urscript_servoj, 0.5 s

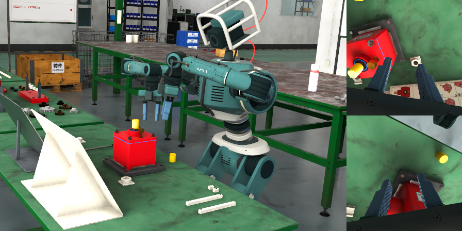R joints 92 51 -83 134 -88 84 -133, 336 -125 162, 11 18 -98, -60 79 9, 44. L joints 107 45 -88 102 106 -91 30, 458 160 252, 8 -16 -98, 48 87 -10, 42. Torso joints 349. Base. Camera 1423 1582 654, -56 -80 -23, -82 56 6
servoj([1.6140, 0.8919, -1.4500, 2.3390, -1.5278, 1.4653, -2.3255]) # right
rq_move(154) # right
servoj([1.8659, 0.7828, -1.5287, 1.7775, 1.8496, -1.5936, 0.5283]) # left
rq_move(159) # left
set_torso([0.349])
set_base([0.000, 0.000, 0.0000])

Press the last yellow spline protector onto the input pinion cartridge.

servoj([1.5057, 0.5691, -1.6033, 2.4164, -1.8951, 1.3339, -2.2642]) # right
servoj([1.9382, 1.0408, -1.6066, 1.8046, 1.8292, -1.7710, 0.7181]) # left
set_base([0.000, 0.000, 0.0001])
